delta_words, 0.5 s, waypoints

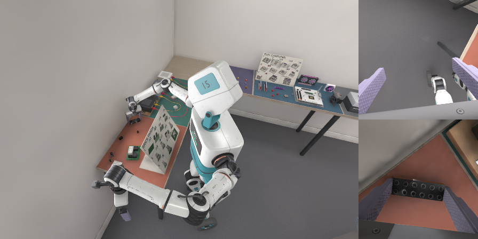R -347 1202 1116, -8 98 15, 88 0 47, 94. L -203 881 309, 0 100 0, -21 0 98, 128. Base. Camera 2029, 3 73 69, 100 -4 0

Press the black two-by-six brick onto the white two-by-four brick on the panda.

R right 6 up 51 near 26 tipaway 0 close 10 L near 1 B500500500
